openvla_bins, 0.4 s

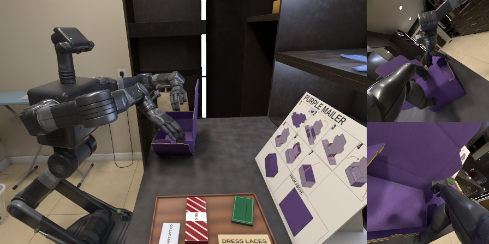R -64 70 948, 13 94 33, 84 7 -54, 96, tips 15 -23 117, 21 122 114, 4 120 117, -12 115 117, -28 112 97. L -28 -51 1109, 19 97 -14, 12 12 98, 53, tips 15 -12 125, 23 -80 125, 7 -81 126, -10 -40 66, -21 -39 59. Base. Camera 484, -4 -92 -39

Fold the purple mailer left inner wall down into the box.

128 128 128 128 128 128 255 128 128 128 128 128 128 128 128 128 128 128 128 128 128 128 127 159 122 133 128 128 143 128 128 128 128 128 128 127 128 127 128 128 128 128 128 128 128 128 128
